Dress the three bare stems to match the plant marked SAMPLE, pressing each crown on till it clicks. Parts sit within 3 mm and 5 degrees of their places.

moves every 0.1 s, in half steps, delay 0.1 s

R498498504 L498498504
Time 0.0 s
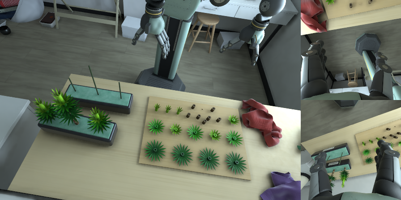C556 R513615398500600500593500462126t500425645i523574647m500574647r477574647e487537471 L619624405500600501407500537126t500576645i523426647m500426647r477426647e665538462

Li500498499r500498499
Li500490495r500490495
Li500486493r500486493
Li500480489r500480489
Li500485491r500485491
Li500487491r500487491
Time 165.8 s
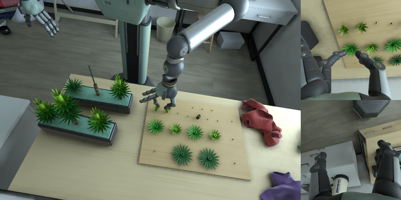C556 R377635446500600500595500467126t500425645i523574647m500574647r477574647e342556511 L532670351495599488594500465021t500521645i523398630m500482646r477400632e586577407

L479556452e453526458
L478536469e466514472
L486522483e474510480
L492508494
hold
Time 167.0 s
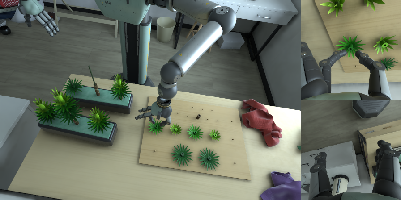C556 R377635446500600500595500467126t500425645i523574647m500574647r477574647e342556511 L527682341495599487594500465021t500521645i523398630m500482646r477398629e578581400

hold
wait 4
L500506500
L499514497
L498522499
L500526500t500498500m500501500
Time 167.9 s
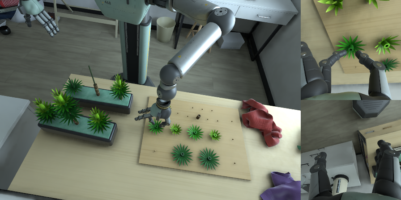C556 R377635446500600500595500467126t500425645i523574647m500574647r477574647e342556511 L527685341495599487594500465021t500521645i523398630m500482646r477398629e577582399

L500522500t500495500m500505500
L501514503
Lt500495500m500505500
L501502503t500501500m500505500
Lt500499499m500502499
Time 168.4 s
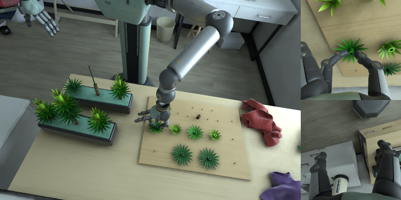C556 R377635447500600500595500467126t500425645i523574647m500574647r477574647e342556511 L527689341495599487594500465013t500516645i523398630m500486647r477398629e577584399

Lt500496498i500501501m500507497r500502502
Lt500492497i500505504m500511495r500506505
Lt500491497i500508506m500512495
L501496503r500506505
L499486502502500501500t500493498i500506505r500506505
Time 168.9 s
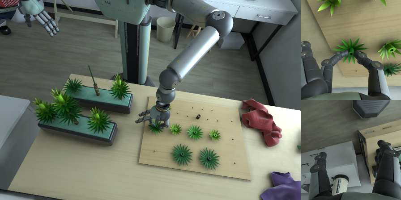C556 R377635446500600500595500467126t500425645i523574647m500574647r477574647e342556511 L527689341495599487594500465010t500515644i523405635m500487646r477403634e577584399

L498472499i500507504r500507505
L487450494i500507504r500507505
L473430493i500507504r500506504
L457410494i500507504r500506504
L446396499
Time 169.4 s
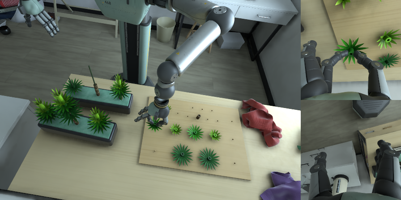C556 R377635446500600500595500467126t500425645i523574647m500574647r477574647e342556511 L521674339495599487594501465010t500515644i523414641m500487646r477412641e574578399

L437386504i500507504
L431386508e449440493
L427386512e440424498
L424390515e431418503
L420394520501498498500e427422508
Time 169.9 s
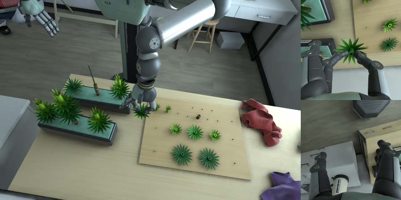C556 R377635446500600500595500467126t500425645i523574647m500574647r477574647e342556511 L503644341495599487594500465010t500515644i523421645m500487646r477415643e561560398

L415400525e419420515
L408404528e416428518
L404412531e411434525
L396424534500500500500e405446524
L391434536e399452528
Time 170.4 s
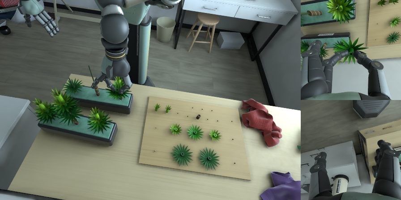C556 R376635447500600500595500467126t500425645i523574647m500574647r477574647e342556511 L477620348496599487594499466010t500515644i523421645m500487646r477415643e539541404

L385454540500498500500e396468525
L379472544e394486518
L381500545e400506509
L384524546
L392550549
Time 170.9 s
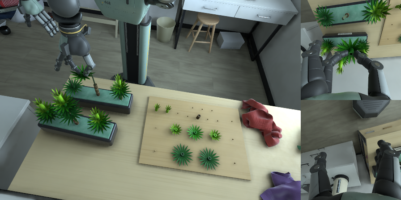C556 R376635447500600500595500467126t500425645i523574647m500574647r477574647e342556511 L444616360497599487594499467010t500515644i523421645m500487646r477415643e512539409

L406566551498498499500
L421580557
L435582561499500502500
L456570557
L471556553e477524497
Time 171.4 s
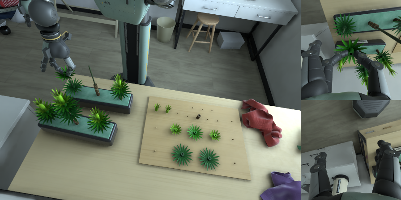C556 R376635447501600500595500467126t500425645i523574647m500574647r477574647e342556511 L424636375498599487595498468010t500515644i523421645m500487646r477415643e497549408

L485536539
L495520526
L499508513
hold
hold
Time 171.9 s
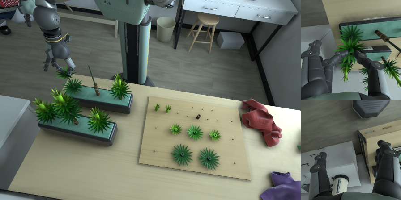C556 R376635446501600500595500467126t500425645i523574647m500574647r477574647e342556511 L421642381497599486595498468010t500515644i523421645m500487646r477415643e495551407

hold
hold
hold
L506498502
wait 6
L504500502
L502504501503500499500
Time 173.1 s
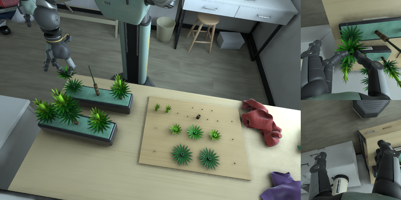C556 R376635447501600500595500467126t500425645i523574647m500574647r477574647e342556511 L422641381497599487595498468010t500515644i523421645m500487646r477415643e495551407

L502508501503500497500
L502510501504500495500
L502508501
L504508502503500499500
L504508502
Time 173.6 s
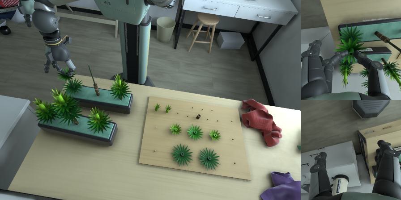C556 R376635446501600500595500467126t500425645i523574647m500574647r477574647e342556511 L421644381500599490595497468010t500515644i523421645m500487646r477415643e493553407

L504508502
L502508501
L502508501
L504506502
L504502502
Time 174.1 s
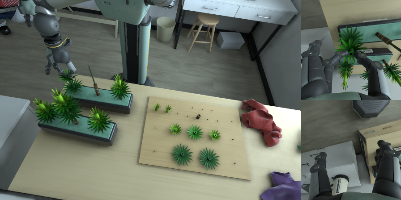C556 R376635447501600500595500468126t500425645i523574647m500574647r477574647e342556511 L421647381500600490595497468010t500515644i523421645m500487646r477415643e492555407

hold
hold
L504506502
L504516502498500499500
L504530502496500500500
L503540503495500502500
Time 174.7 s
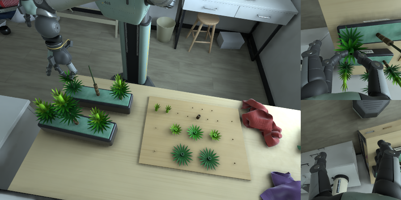C556 R376635447501600500595500467126t500425645i523574647m500574647r477574647e342556511 L422649381500599489595496468010t500515644i523421645m500487646r477415643e492556406

L504540502495500502500
L502530501495500502500
L503522503
L504512502
hold
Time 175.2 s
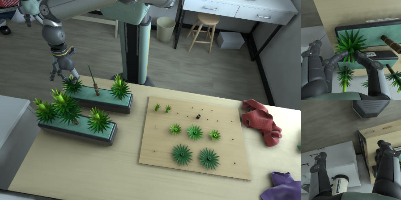C556 R376635446501600500595500467126t500425645i523574647m500574647r477574647e342556511 L422658381499599486595496468010t500515644i523421645m500487646r477415643e492560403

hold
hold
Lt500497499m500506498
Lt500499500m500501500
L504496502t500501500m500499500
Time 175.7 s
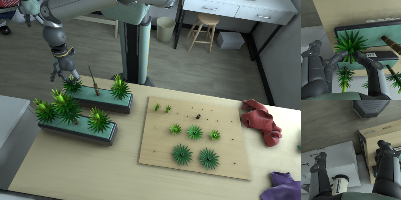C556 R376635447501600500595500467126t500425645i523574647m500574647r477574647e342556511 L422659381499599486595497468011t500515644i523421645m500486646r477415643e492561403

L503494503t500501500
L504488506t500501500m500500499
L506480511t500502500m500499500e501484507
L512474523t500504500m500497500
L522472535t500502500i500498499m500498500r500499499
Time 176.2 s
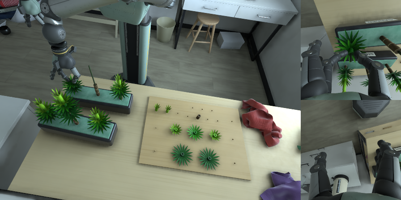C556 R376635446501600500595500467126t500425645i523574647m500574647r477574647e342556511 L423655383499599486595496468016t500518645i523421645m500484646r477415643e494557404

L539468556t500503500i500488493m500496500r500491494
L554466571500496500500t500501500i500486492m500498500r500490493
L572464581502492501500t500505500i500486492m500495500r500489492e558464497
L584462582502490501500t500502500i500487491m500498500r500490492
L597462572500486500500t500505500i500490492m500495500r500492493e575460504
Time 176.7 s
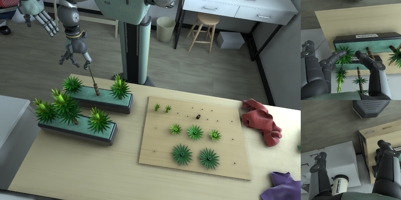C556 R376635447501600500595500467126t500425645i523574647m500574647r477574647e342556511 L438646402499599485596497472025t500522645i523405635m500479646r477404634e509548403

L610464563501480498500t500502500m500498500r500494495e583452514
L618470544503478499500t500505500m500495500e597460513
L623474527502476501500t500502500i500496497m500499500e611478506
L628482507502474501500t500505500m500496500e618496503
L628488490503474499500t500502500i500497497m500499500e622502511
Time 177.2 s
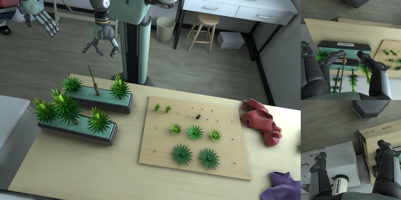C556 R376635447501600500595499467126t500425645i523574647m500574647r477574647e342556511 L470638411500599485600498492033t500526645i523398630m500475646r477398629e537540405

L626496476503474499500t500505500i500499499m500495500e623498527
L624500464501474498500t500507500m500493500e622508531
L622506454500474500500t500510500m500490500e617530526
L615512445500476500500t500512500m500489500e607542524
L610518436500476500500t500512500m500489500e591534532
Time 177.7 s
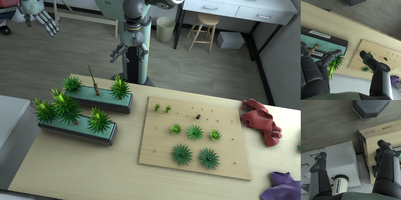C556 R376635447501600500595499467126t500425645i523574647m500574647r477574647e342556511 L502639400503599486599499516053t500536645i523397629m500465647r477398629e571546412

L606520430500476500500e580536532
L601524426498474499500t500505500
L597530422499474497500
L593538416499474497500
L588542412498476499500
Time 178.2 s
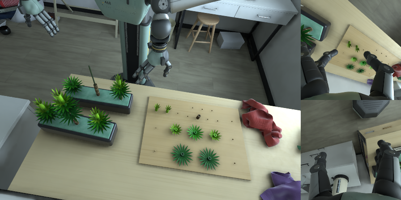C556 R377635447501600500595500467126t500425645i523574647m500574647r477574647e342556511 L529647379506599488592499539068t500544645i523397629m500458647r477398629e589559418

L582546411498476499500
L576552409498476499500
L566560407498478499500
L558566405496480498500
L546572409496486498500e474540458
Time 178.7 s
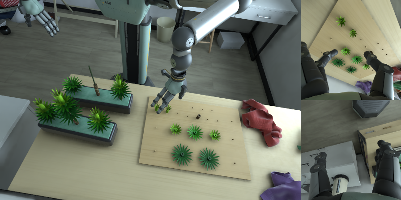C556 R377635446500600500595500467126t500425645i523574647m500574647r477574647e342556511 L547662355507599490582500557068t500544645i523397629m500458647r477398629e590569413

L536574415498492499500e470558452
L522568433498496499500e468546458
L511558448496498498500e469538465
L502538466e478530475
L498522484e487520486
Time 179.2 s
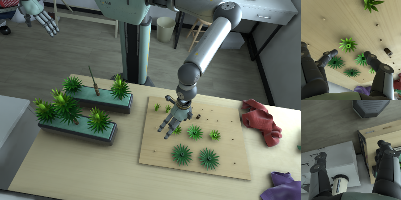C556 R377635446500600500595500468126t500425645i523574647m500574647r477574647e342556511 L552679338509599490580499560068t500544645i523397629m500458647r477398629e583580404

L497508492e492512492
hold
hold
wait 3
L497500503
hold
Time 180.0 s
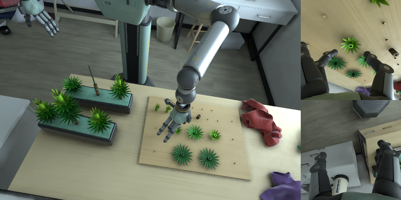C556 R377635446500600500595500467126t500425645i523574647m500574647r477574647e342556511 L552681337508599489580500560068t500544645i523397629m500458647r477398629e582582403

hold
hold
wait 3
L498504504
L498514504
L498524504
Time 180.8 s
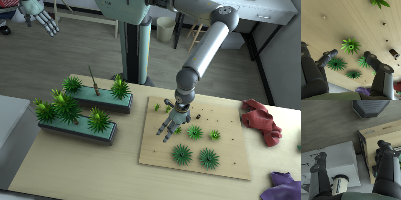C556 R377635446500600500595500467126t500425645i523574647m500574647r477574647e342556511 L551683337509599489580500560068t500544645i523397629m500458647r477398629e582582403

L499528502t500498500m500502500
L501524503t500495500m500505500
L501514503t500491500m500509500
Lt500489500m500511500
L501500503t500496500m500503500
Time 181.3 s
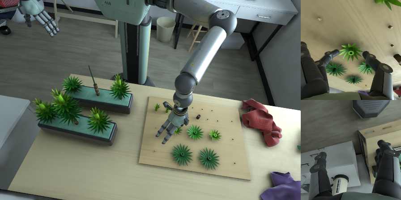C556 R377635446500600500595500467126t500425645i523574647m500574647r477574647e342556511 L551688337508599489580500560054t500537645i523397629m500465647r477398629e581585402

Lt500497499i500503502m500505499r500503502
Lt500497499i500505504m500504499r500505504
Li500506505m500505499r500505505
hold
Li500504504m500504500r500505504
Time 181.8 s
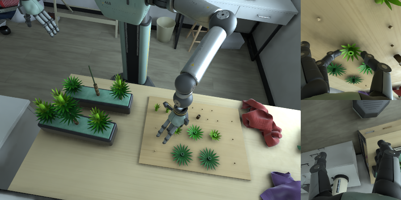C556 R377635446500600500595500467126t500425645i523574647m500574647r477574647e342556511 L551688337508599489580500560049t500535645i523403634m500468646r477402633e581585402

Li500504503r500503502
Li500503502r500501501
L501488503t500497500i500500499r500502501
L498476504i500501500r500502501
L485458504r500501500
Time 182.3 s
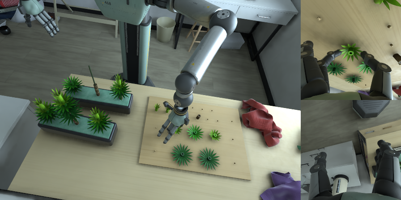C556 R377635446500600500595500467126t500425645i523574647m500574647r477574647e342556511 L551686337509599489580500560049t500534645i523406636m500468647r477407637e582584402

L467440505m500505499r500501500
L449420507500504500500
L436404507502508501500
L427396508502514501500e464448489
L422396510501520498500e454432491
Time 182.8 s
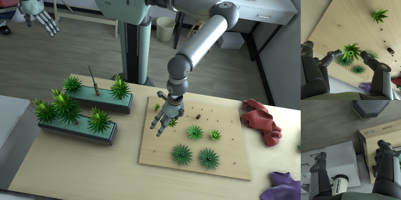C556 R377635446500600500595500467126t500425645i523574647m500574647r477574647e342556511 L537664339507599489583500555048t500534645i523407636m500468646r477408637e578574402

L420398509501524498500e446426494
L415400509500526500500e441426496
L409404509500528500500e432422501
L408410513500528500500e425428503
L402418515500528500500e422438504
